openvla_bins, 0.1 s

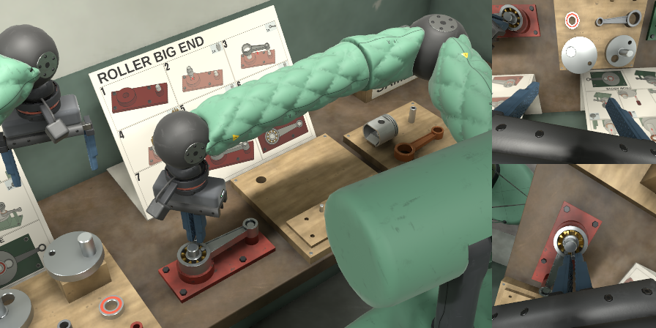R -86 121 1113, 5 76 65, -96 -14 24, 6. L -306 8 1027, 0 75 66, -94 22 -25, 110. Camera 1743, -5 -76 -65

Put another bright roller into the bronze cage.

128 129 129 128 128 128 0 128 128 128 128 128 128 255
